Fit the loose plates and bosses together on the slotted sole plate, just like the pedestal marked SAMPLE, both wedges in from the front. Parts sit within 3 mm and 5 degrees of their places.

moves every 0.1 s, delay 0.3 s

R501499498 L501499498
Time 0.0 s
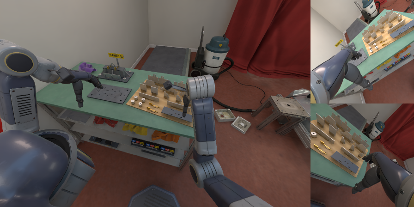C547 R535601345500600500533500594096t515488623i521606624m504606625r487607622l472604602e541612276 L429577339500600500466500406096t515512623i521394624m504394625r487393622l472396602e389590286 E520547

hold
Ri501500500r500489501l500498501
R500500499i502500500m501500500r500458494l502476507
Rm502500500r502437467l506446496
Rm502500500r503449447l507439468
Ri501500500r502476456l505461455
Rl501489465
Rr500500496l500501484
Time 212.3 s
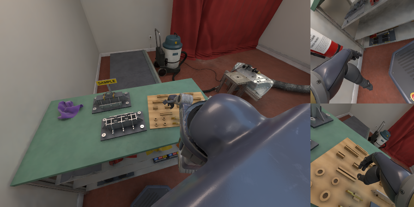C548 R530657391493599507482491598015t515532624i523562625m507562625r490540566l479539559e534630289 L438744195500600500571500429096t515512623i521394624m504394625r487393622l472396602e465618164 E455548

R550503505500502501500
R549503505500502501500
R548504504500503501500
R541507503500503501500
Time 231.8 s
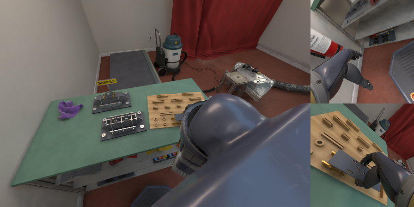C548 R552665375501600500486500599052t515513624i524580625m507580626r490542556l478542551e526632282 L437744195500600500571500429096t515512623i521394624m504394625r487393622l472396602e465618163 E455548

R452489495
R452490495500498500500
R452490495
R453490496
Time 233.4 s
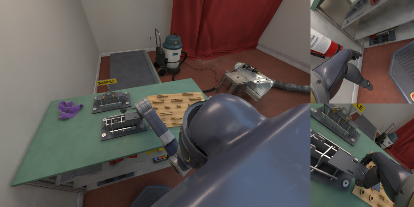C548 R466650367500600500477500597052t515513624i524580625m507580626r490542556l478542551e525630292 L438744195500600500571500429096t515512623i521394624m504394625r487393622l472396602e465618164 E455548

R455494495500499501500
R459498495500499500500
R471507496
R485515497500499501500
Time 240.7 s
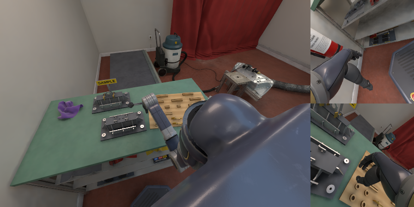C548 R483652379501600503478498598025t515524625i524565626m507564626r490541566l479539560e526631292 L438744195500600500571500429096t515512623i521394624m504394625r487393622l472396602e465618164 E455548

R549503515501502501500t500506499i499497499m500497499r500499500
R549503515t501513496i499494498m499494497r500500498l500500498
R549502514501501500500t500501500i500501500m500501500r500499500l500499500e508498508
R548502514501502500500r500500501
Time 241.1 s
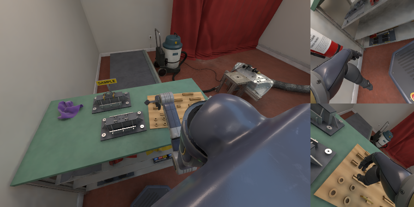C548 R507654387500600504481496598015t515531624i524561625m507561625r490540566l479540559e528631289 L438744195500600500571500429096t515512623i521394624m504394625r487393622l472396602e465618164 E455548

R549503514501502500500
R548503514501501500500t500497501
R548502514501501500500
R549502514501502500500
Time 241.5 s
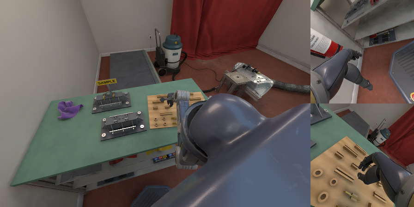C548 R526655393500600505482495598012t515534624i523561625m506561625r490540566l478539559e530630292 L437744195500600500571500429096t515512623i521394624m504394625r487393622l472396602e465618164 E455548

R549502514501502500500
R548502514501502500500
R548502514
R549502514501501500500
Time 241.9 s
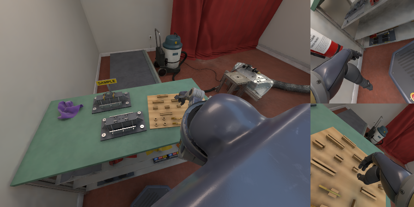C548 R548656400499600506484494599014t515532624i523562625m507562625r490540566l478539559e535628299 L437744195500600500571500429096t515512623i521394624m504394625r487393622l472396602e465618163 E455548

R549502514502502500500
R548502513e525482518
R546502513501501500500e527479519
R544502512501502500500
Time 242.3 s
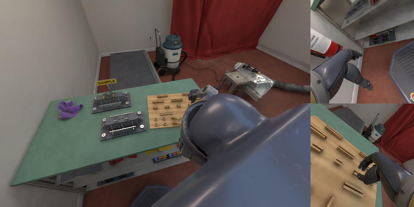C548 R573658407499600507487493599014t515532624i523562625m507562625r490540566l478539559e545621311 L437744195500600500571500429096t515512623i521394624m504394625r487393622l472396602e465618163 E455548

R537501510
R527500507
R514500503
hold
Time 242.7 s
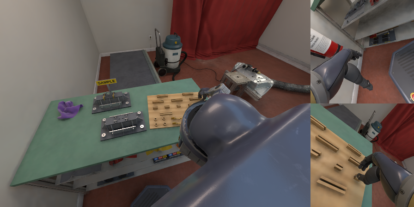C548 R590659413498600508489492599015t515532624i523562625m507562625r490540566l478539559e554613317 L437744195500600500571500429096t515512623i521394624m504394625r487393622l472396602e464618163 E455548

R499499499
hold
hold
hold
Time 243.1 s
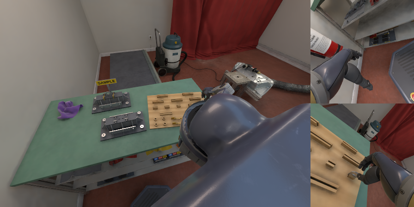C548 R596659414499600508489492599015t515532624i523562625m507562625r490540566l478539559e558608321 L437744195500600500571500429096t515512623i521394624m504394625r487393622l472396602e464618163 E455548

hold
R499499499
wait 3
R499506499
R500513499
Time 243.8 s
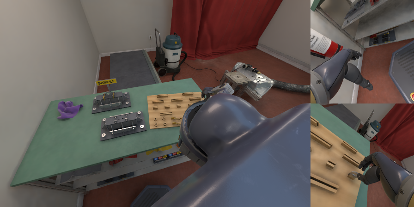C548 R595659414499600508489492599015t515532624i523562625m507562625r490540566l478539559e558608321 L437744195500600500571500429096t515512623i521394624m504394625r487393622l472396602e464618163 E455548

R500514499
R499511499
R499506499
hold
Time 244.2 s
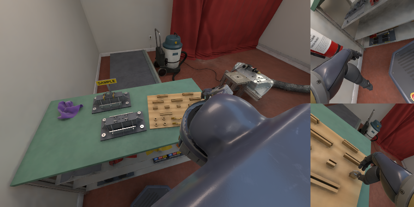C548 R595664414499600508489492599015t515532624i523562625m507562625r490540566l478539559e558608322 L437744195500600500571500429096t515512623i521394624m504394625r487393622l472396602e465618163 E455548

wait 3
Rt500505500i500496500m500495500
hold
Ri500495500m500495500
Rt500504500i500495500m500495500
